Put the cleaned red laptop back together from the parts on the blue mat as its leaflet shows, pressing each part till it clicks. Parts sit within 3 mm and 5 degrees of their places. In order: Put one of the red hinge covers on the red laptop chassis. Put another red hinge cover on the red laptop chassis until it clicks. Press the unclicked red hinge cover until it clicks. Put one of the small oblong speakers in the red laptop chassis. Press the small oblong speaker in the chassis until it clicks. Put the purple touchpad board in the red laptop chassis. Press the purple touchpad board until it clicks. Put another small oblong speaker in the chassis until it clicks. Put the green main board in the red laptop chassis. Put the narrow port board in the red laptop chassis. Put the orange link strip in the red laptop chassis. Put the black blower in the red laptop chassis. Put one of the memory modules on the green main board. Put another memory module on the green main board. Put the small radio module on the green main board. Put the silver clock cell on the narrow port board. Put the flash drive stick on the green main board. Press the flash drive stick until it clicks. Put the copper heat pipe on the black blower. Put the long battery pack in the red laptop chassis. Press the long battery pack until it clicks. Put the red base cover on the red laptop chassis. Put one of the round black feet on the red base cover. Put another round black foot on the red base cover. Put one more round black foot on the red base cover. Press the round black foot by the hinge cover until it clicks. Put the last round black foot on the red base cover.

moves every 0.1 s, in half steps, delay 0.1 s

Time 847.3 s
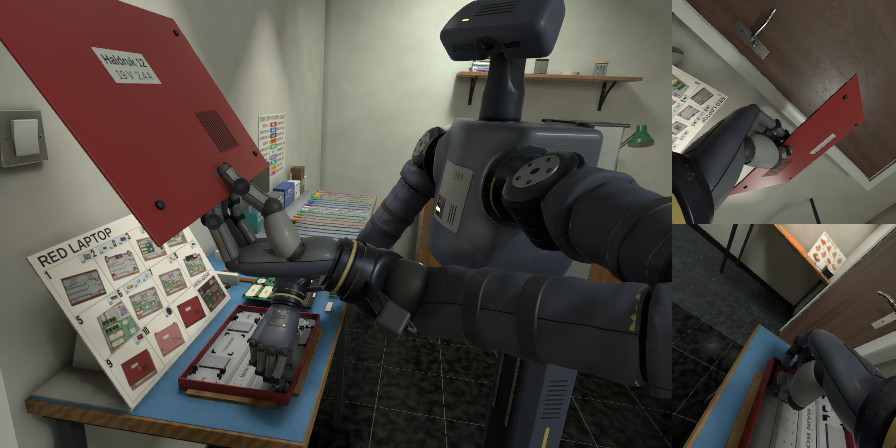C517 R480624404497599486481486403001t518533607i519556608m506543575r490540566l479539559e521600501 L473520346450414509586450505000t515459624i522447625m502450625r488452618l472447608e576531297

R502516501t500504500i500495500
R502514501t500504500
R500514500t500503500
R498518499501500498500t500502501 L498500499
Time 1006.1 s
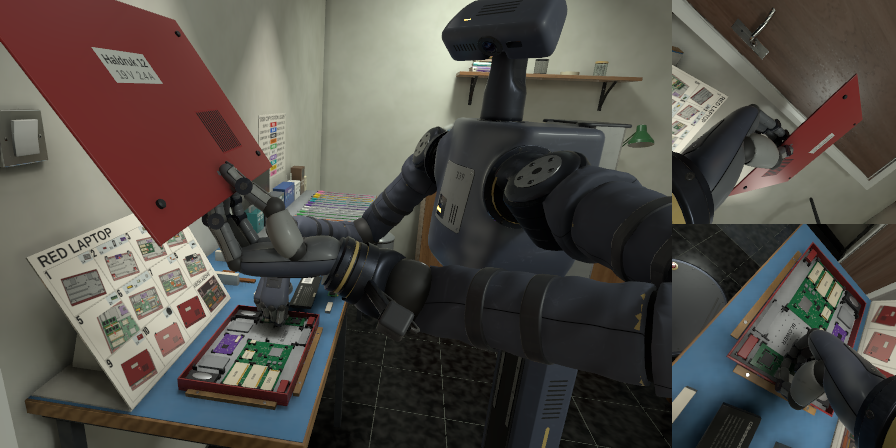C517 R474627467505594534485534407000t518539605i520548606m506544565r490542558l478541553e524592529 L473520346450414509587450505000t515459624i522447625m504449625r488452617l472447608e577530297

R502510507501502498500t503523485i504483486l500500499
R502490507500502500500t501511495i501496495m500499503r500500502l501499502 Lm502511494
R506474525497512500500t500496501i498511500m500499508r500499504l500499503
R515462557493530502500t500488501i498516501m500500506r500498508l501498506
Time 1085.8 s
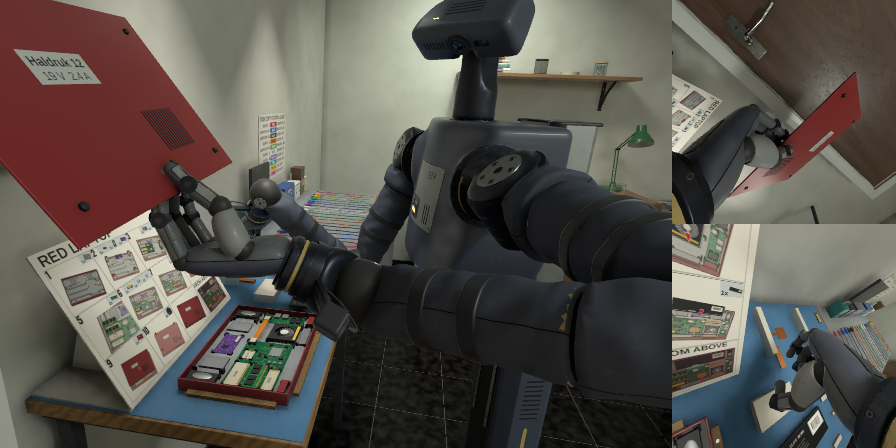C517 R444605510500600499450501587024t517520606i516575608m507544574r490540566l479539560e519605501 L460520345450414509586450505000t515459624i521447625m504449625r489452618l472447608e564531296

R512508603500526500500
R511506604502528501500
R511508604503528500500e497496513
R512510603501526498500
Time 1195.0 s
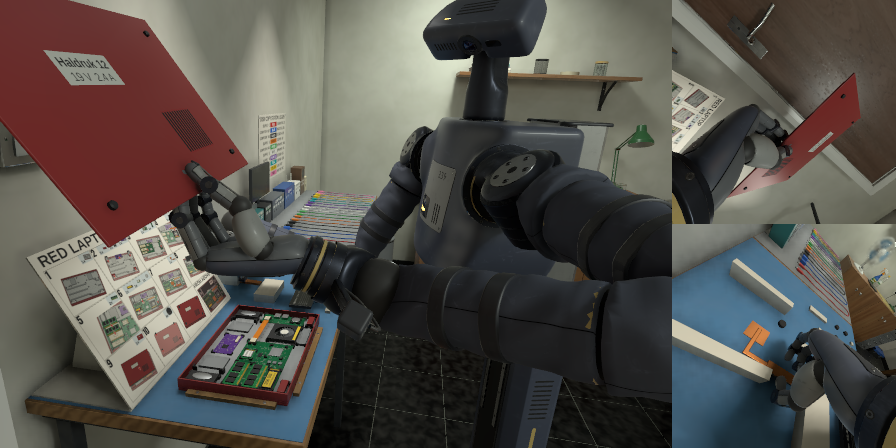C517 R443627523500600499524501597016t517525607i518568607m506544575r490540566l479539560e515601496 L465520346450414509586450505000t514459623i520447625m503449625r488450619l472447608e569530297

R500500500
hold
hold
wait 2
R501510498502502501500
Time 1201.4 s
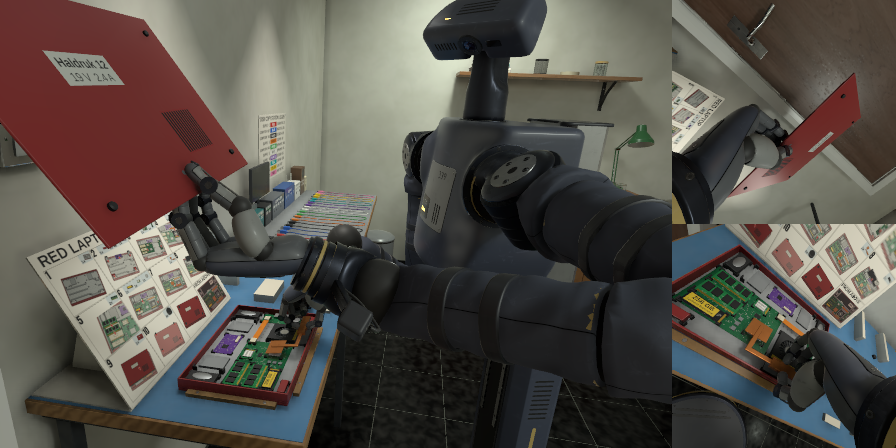C517 R487622448513599497402513517005t517532606i518560608m506545563r490543556l478542551e559612489 L465520346450414509586450505000t514459623i520447625m503449625r488450619l472447608e569530297

R502502501496500505500
R502504501496502505500
R502504501495502504500
R500504500494500505500
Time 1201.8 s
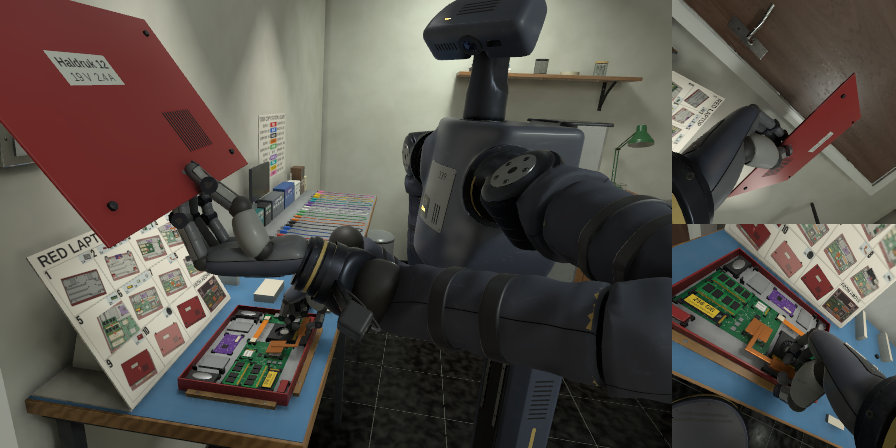C517 R488623448510599494402511517005t517532606i518560608m506545563r490543556l478542551e562612491 L465520346450414509586450505000t514459623i520447625m503449625r488450619l472447608e569530297

R500506500496500505500e505500519
R502508501498500503500e499500524
R500510500e495500524
R500508500e493500520
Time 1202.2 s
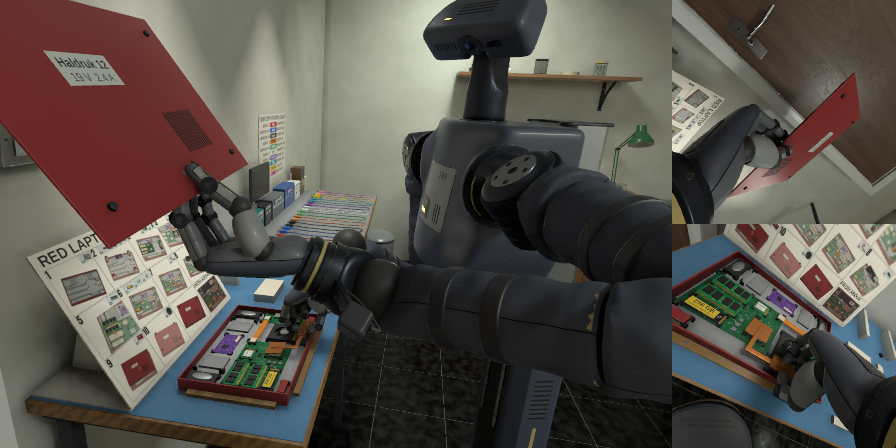C517 R487624448508599491402509517005t517532606i518560608m506545563r490543556l478542551e563612494 L465520346450414509586450505000t514459623i520447625m503449625r488450619l472447608e569531297

R500504500e496500512
R500502500e499500504
hold
hold
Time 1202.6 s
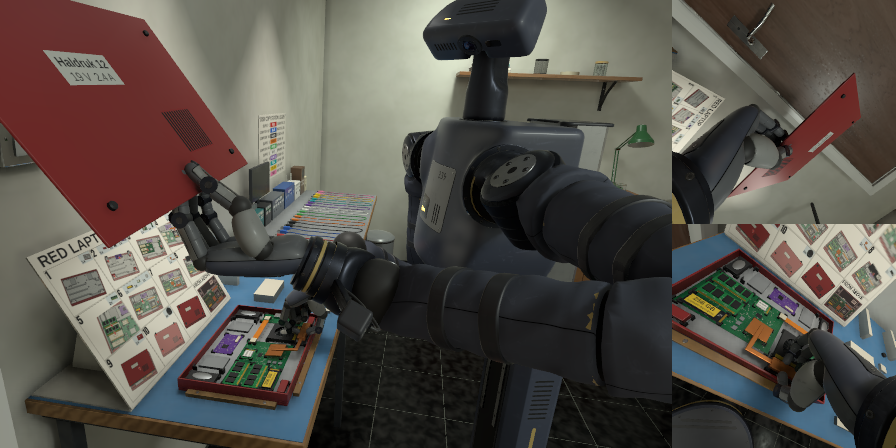C517 R487626448508599491402509517005t517532606i518560608m506545563r490543556l478542551e562611497 L465520346450414509586450505000t514459623i520447625m503449625r488450619l472447608e569530297

hold
Rt500504498i501494497
Rt500499500i500499500
Rt500498500i500502500
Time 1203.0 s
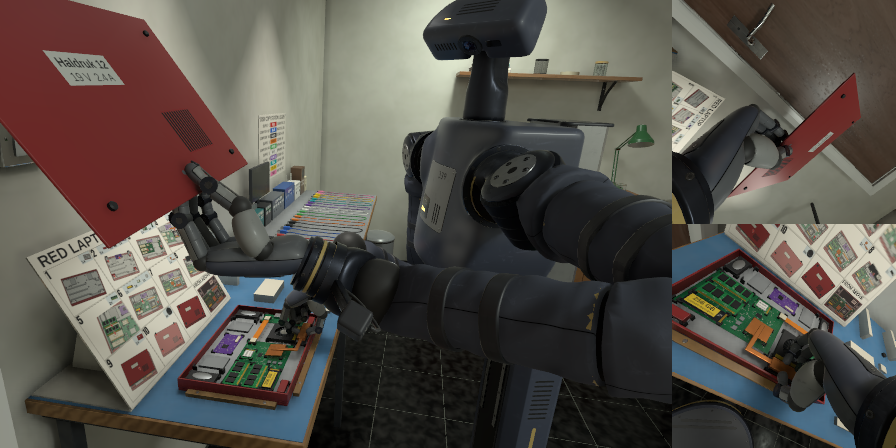C517 R487626448508599491402509517005t517532606i518560608m506545563r490543556l478542551e562611497 L465520346450414509586450505000t514459623i520447625m503449625r488450619l472447608e569530297

Rt500497501i500503500
Rt500496500i500505500
Rt500495500i499506500m500499505r500498504l500498503
Rm500498507l501497505
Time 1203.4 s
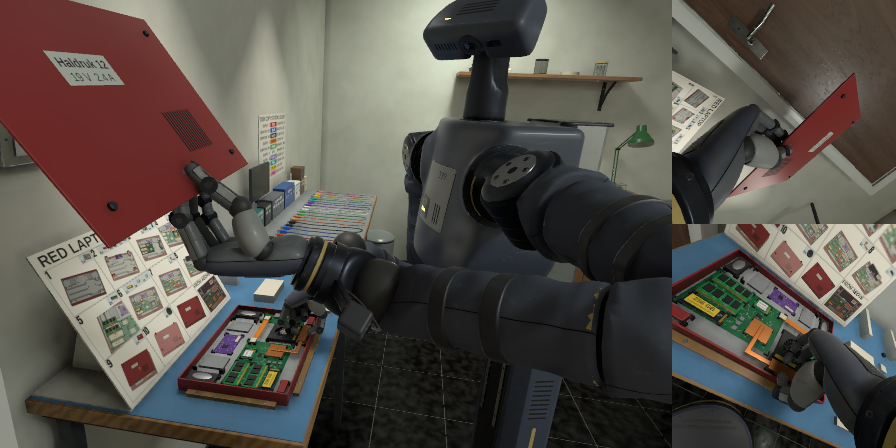C517 R487626448508599491402509517010t517529607i518564608m506545563r490543556l478542551e562611497 L465520346450414509586450505000t514459623i520447625m503449625r488450619l472447608e569530297

Rt500499500i499502499m500498507r500498507l501497505
R502496501m500500506r500500504l501499504
R502488501t500501500m500501504r500500502l500500504
R500486500m500501503r500500502
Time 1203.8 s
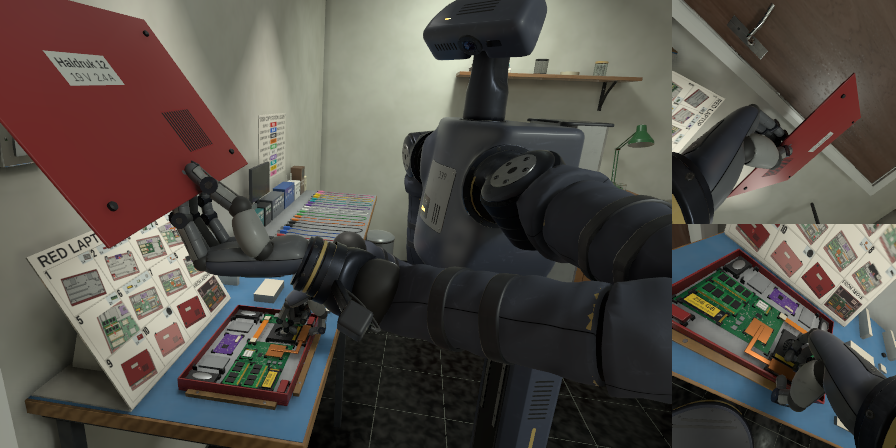C517 R488625448508599491402509517013t517527606i517567608m506543572r490541562l479539557e561611496 L465520346450414509586450505000t514459623i520447625m503449625r488450619l472447608e569530297

Rr500500502
Rr500500502
Rr500500502l501500501
hold
R500494500t499491501i499508500r500499501
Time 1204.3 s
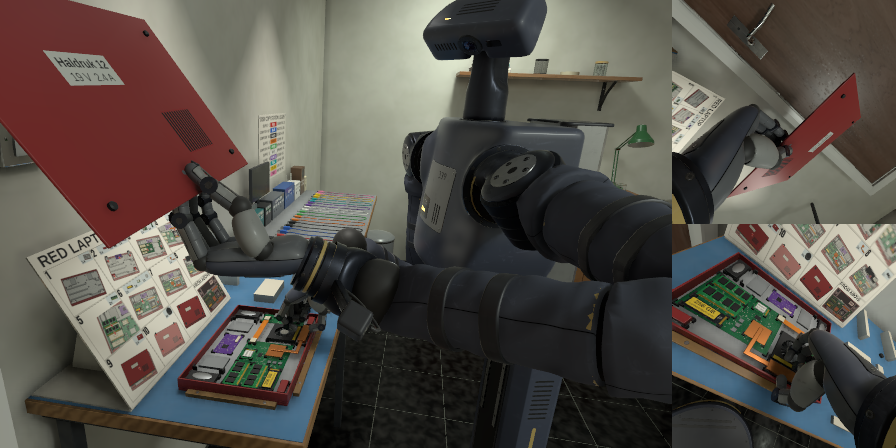C517 R488624448508599491402509517013t517527606i517567608m506543574r490541565l479539560e561612496 L465520346450414509586450505000t514459623i520447625m503449625r488450619l472447608e569530297

R500480500t498485506i498517508
R498478499500494500500t498482513i498523517
R497488498502488501500t500480516i499519516
R494496498502484501500t500486511i500510508e483500519
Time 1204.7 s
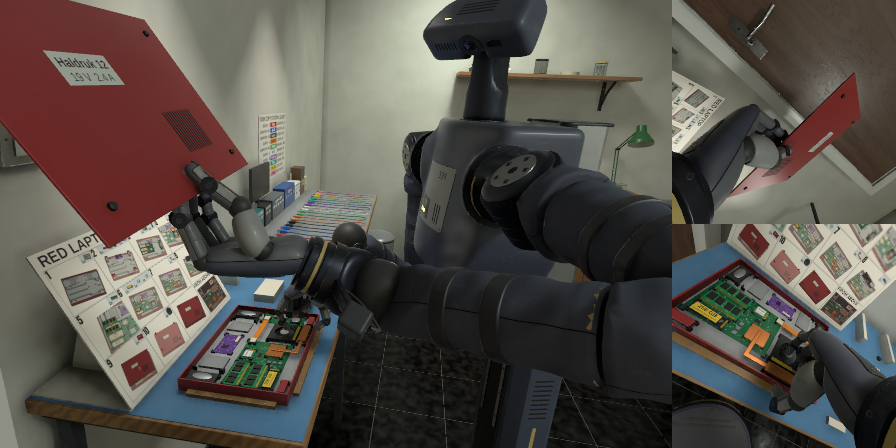C517 R487620447508599492401509512045t516507620i515592624m506544574r490540566l479539560e559612496 L465520346450414509586450505000t514459623i520447625m503449625r488450619l472447608e569530297

R495500496502482501500t501494504e478498529
R496500495500482500500t499498501e479498531
R495500496499482502500e477496530
R495500496500482503500
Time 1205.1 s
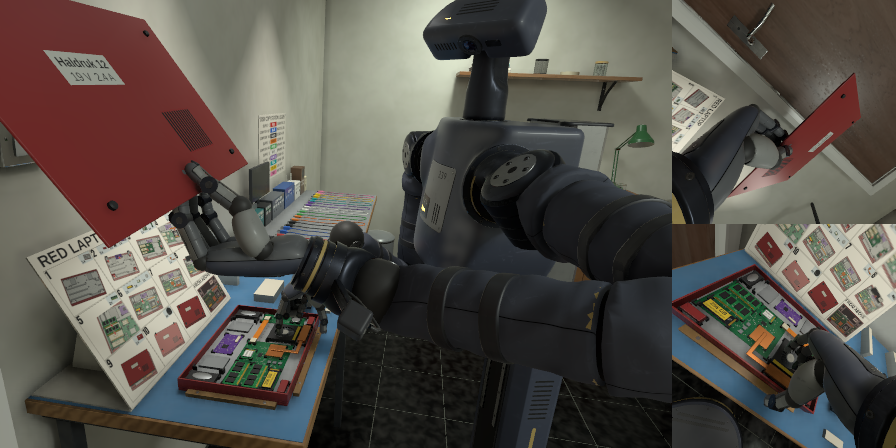C517 R486620446508599493400508499054t515500625i515594626m506544574r490540566l479539560e553611502 L465520346450414509586450505000t514459623i520447625m503449625r488450619l472447608e569530297

R495498496502482501500
R496500495500484500500
R495500496500484500500
R495500496502482501500
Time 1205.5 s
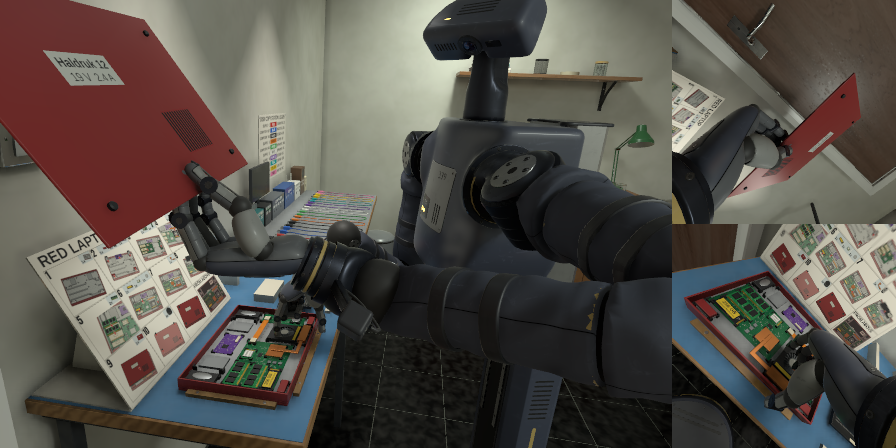C517 R485620445508600495401507488054t515499625i515594626m506544574r490540566l479539560e551611504 L465520346450414509586450505000t514459623i520447625m503449625r488450619l472447608e569531297

R495500496502482501500e484494521
R495500496500482500500
R495500496499482502500
R495500496500482503500
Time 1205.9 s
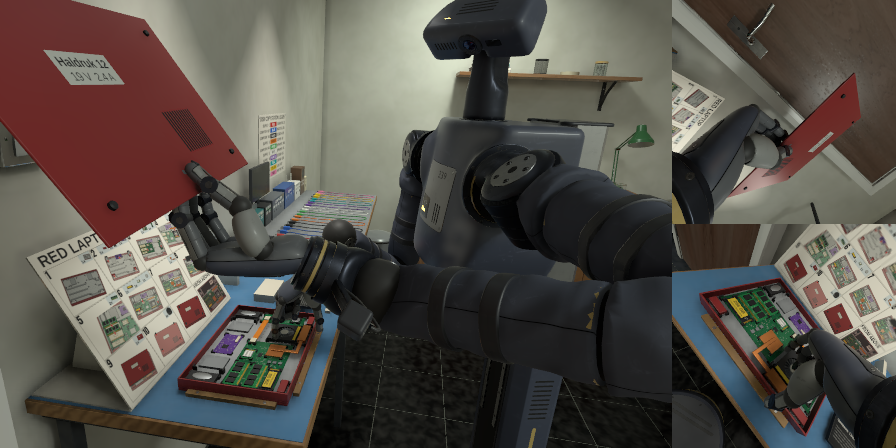C517 R484620445508600497404507474054t515499625i515594626m506544574r490540566l479539560e548610508 L465520346450414509586450505000t514459623i520447625m503449625r488450619l472447608e569530297

R496500495502482501500
R498500496502484501500
R495498496500484500500
R495498496500482500500
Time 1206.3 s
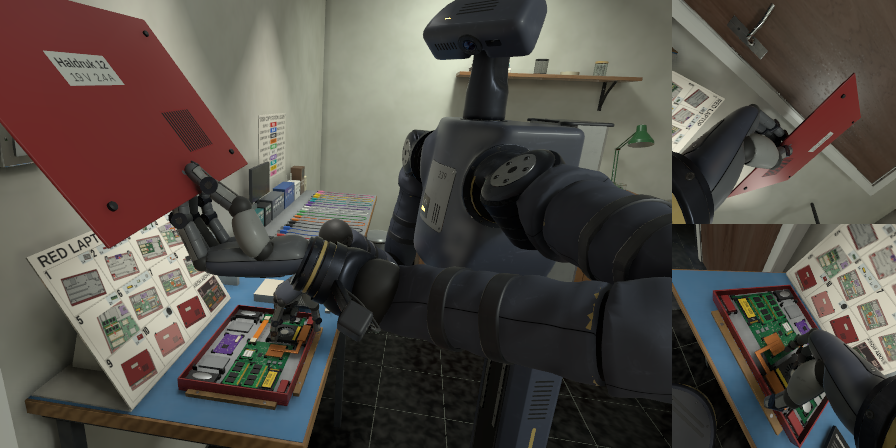C517 R483620444507600499408506461054t515499625i515594626m506544574r490540566l479539560e545609510 L465520346450414509586450505000t514459623i520447625m503449625r488450619l472447608e569530297

R495500496500482503500
R496500495500482503500
R496500495500482500500
R495500496500484500500
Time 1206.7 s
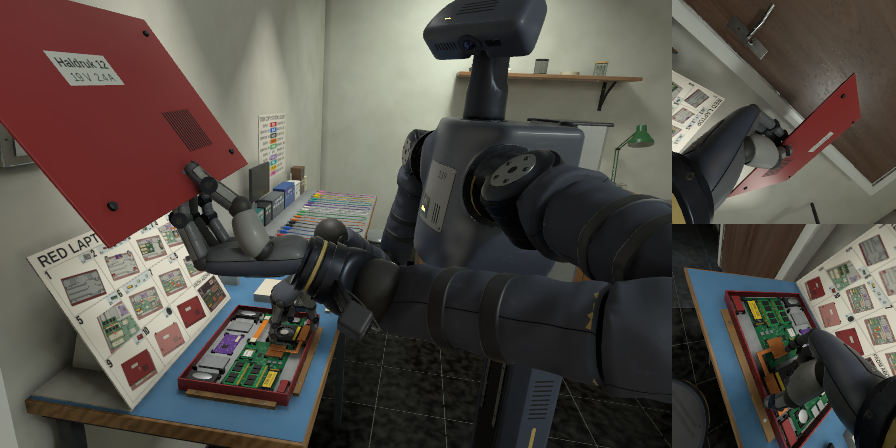C517 R482620442506600500415505447054t515499625i515594626m506544574r490540566l479539560e541607513 L465520346450414509586450505000t514459623i520447625m503449625r488450619l472447608e569530297

R495500496502484501500
R495500496502482501500
R495500496502482501500
R497500498500482500500
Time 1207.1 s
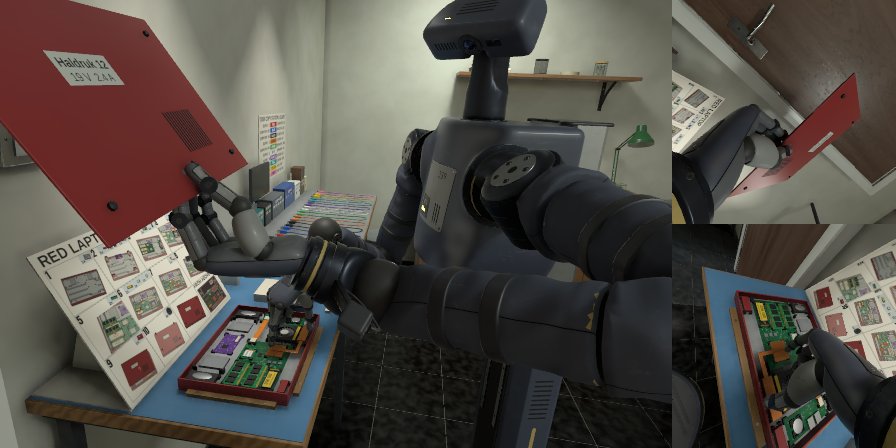C517 R481620442505600502422505438054t515499625i515594626m506544574r490540566l479539560e538606515 L465520346450414509586450505000t514459623i520447625m503449625r488450619l472447608e569530297

R498498496499482502500
R495498496500484503500
R495500496502484501500
R495500496500484500500
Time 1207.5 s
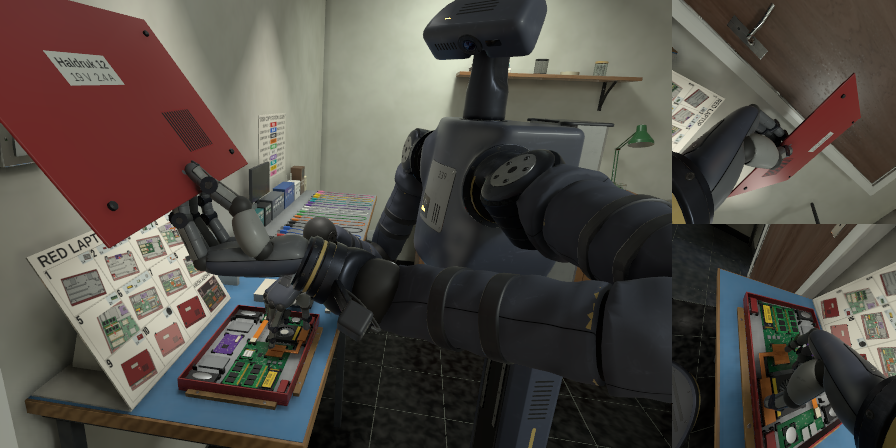C517 R480620441504600503432505427054t515499625i515594626m506544574r490540566l479539560e534605517 L465520346450414509586450505000t514459623i520447625m503449625r488450619l472447608e569530297

R498500496500488500500
R498502499500494500500
R500506500
R500508500
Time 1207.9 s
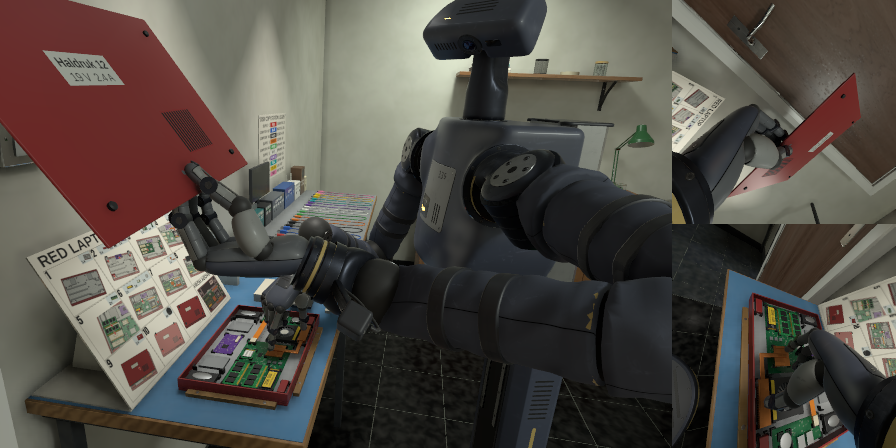C517 R480621440503600504436505423054t515499625i515594626m506544574r490540566l479539560e533604518 L465520346450414509586450505000t514459623i520447625m503449625r488450619l472447608e569530297

R502508501 Lt502462477m502514491r500501500
R502506501
hold
Lm502514492r500502499
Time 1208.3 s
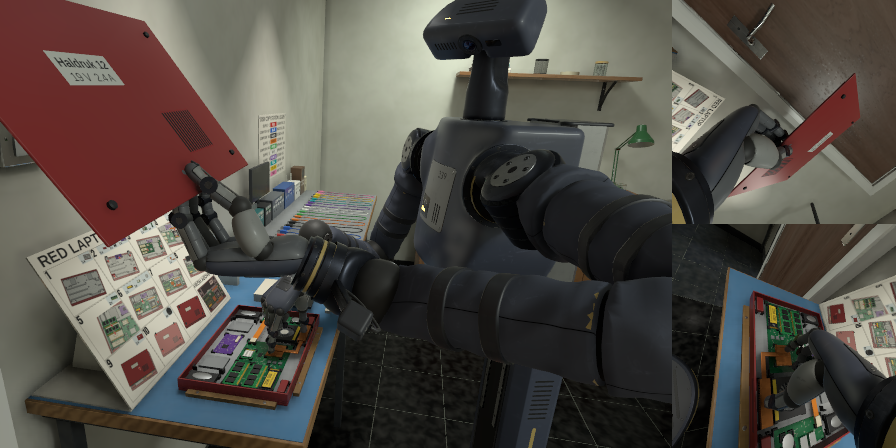C517 R480622440503600504436505423054t515499625i515594626m506544574r490540566l479539560e534604518 L465520346450414509586450505000t514459623i520447625m503449625r488450619l472447608e569530297

Rt500507501i500493501m500500499r500500499l500500499
Rt501513501i501487501m500500497r500500497l500500497
Rt501516501i501484501
Rt500510500i500491500m500500497r500500497l501500497
Ri500495500m500500497r500500497l501501497
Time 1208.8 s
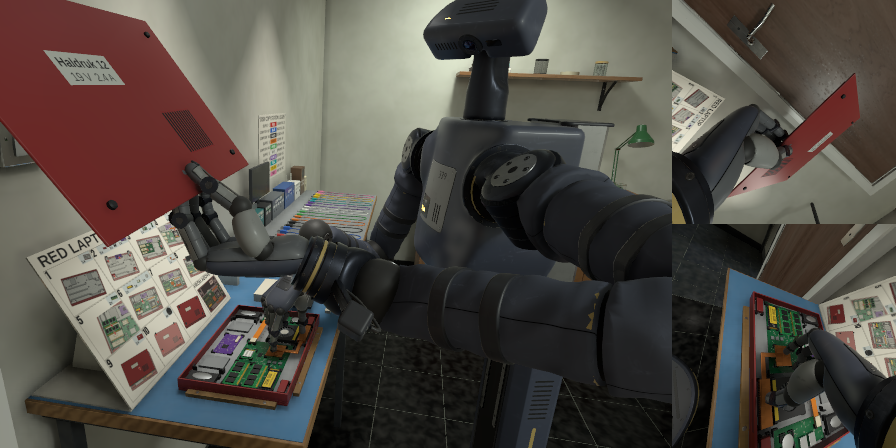C517 R480622440503600503436505423041t515508626i515586627m506544571r490540563l479539557e533604518 L465520346450414509586450505000t514459623i520447625m504449625r488451619l472447608e569530297

R500508503t500502499i500497499m500500497
Rt500501499i500498499m500500497r500500497l500500498
R500508503i500499500m500500497r500501498l500500498
Rt500499500i500499500l500501499
Ri500501500m500500501r500501501l500501501
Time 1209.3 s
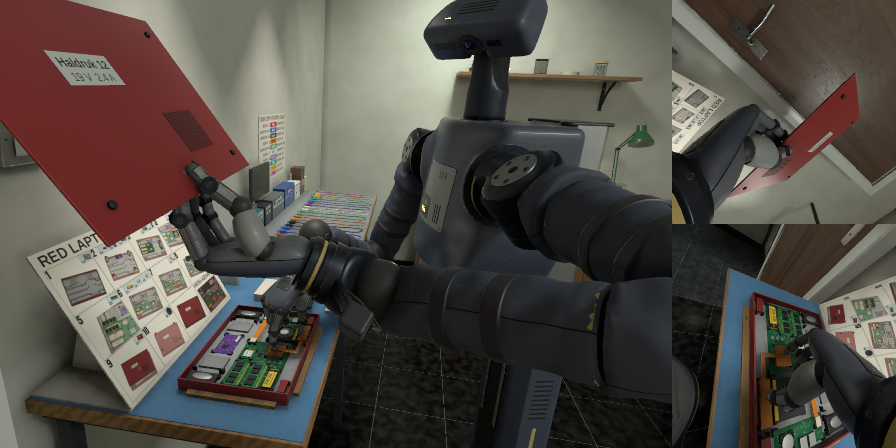C517 R480622440503600503436505423042t515508624i515586626m506544566r490541559l479540553e534604518 L465520346450414509586450505000t514459623i520447625m504449625r488451619l472447608e569530297

Rt500494500i500505500m500500502r500501502l500500502
Rt500493500i500506500m500500503r500500503l500499502
Rm500500503l500499502
R502506501m500500503r500500502
Rt500492500i500502500m500500505r499500502l500500502
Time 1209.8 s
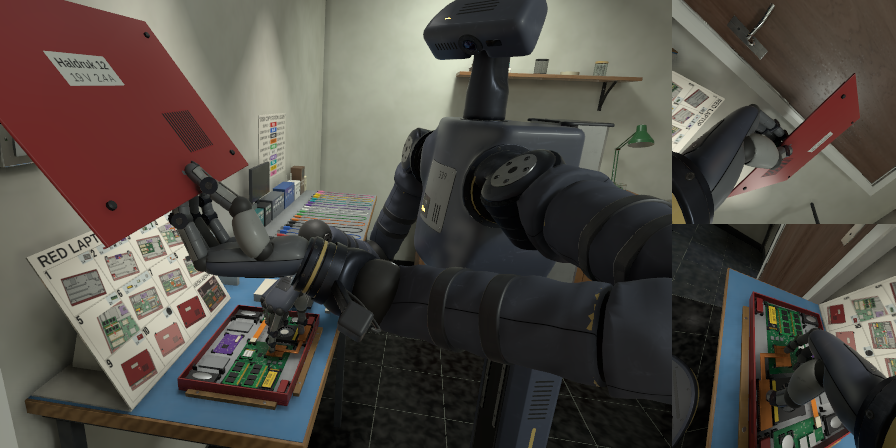C517 R479622440504600504436505423046t516506625i515592626m506544570r491541562l478540556e533604518 L465520346450414509586450505000t514459623i520447625m504449625r488451619l472447608e569530297

Rt500492500i500502500
R502504504t500492499r500500502l500500502
Rt499494499r500500502
hold
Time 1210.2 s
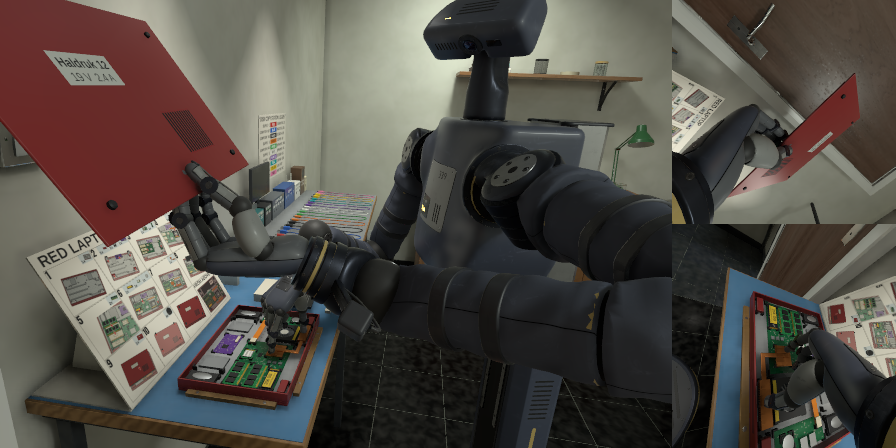C517 R480622440504600504436505423055t515499625i515594626m506544574r490541564l478540558e534604518 L465520346450414509586450505000t514459623i520447625m504449625r488451619l472447608e569530297

R500500500i500501500l501500501 Li499524487m502513493r501503499
Rt500500499r500499501
Rt500502500
Rt500503500
